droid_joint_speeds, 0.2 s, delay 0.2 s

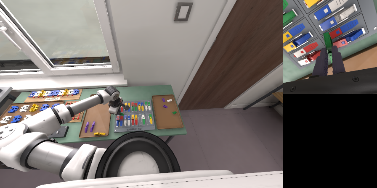R joints -81 92 112 126 103 72 60, 589 136 66, 1 2 -100, -96 29 0, 10. Torso joints 635. Base. Camera 244 -5 718, 61 -4 -79, -6 -100 0

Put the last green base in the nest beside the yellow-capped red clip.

[0.55, 0.09, 0.11, 0.31, 0.12, -0.05, 1.04, 1.00, -0.001, 0.000, 0.000, 0.00]
